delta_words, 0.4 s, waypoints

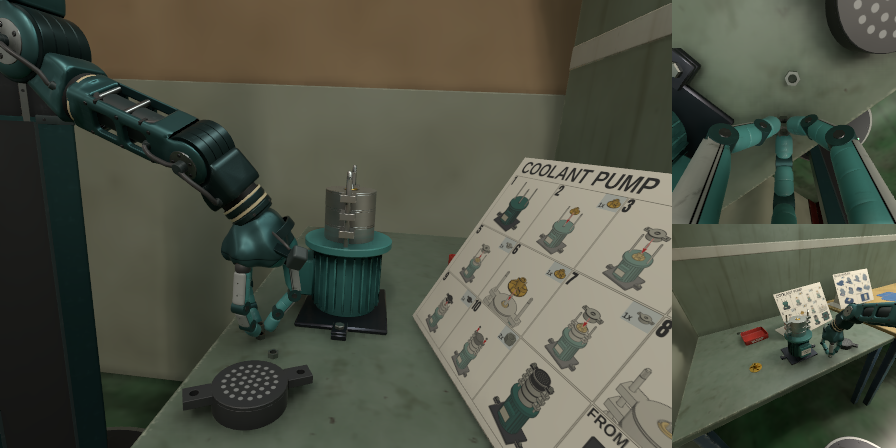R -95 262 491, 0 100 0, -99 0 -16, 9, tips 0 -13 152, 11 6 153, -10 6 152. Base. Camera 287, 1 23 97, 100 -5 0

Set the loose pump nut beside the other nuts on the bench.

R left 1 down 7 tipaway 0 close 9t500508497i493493496m505495497 B500500500
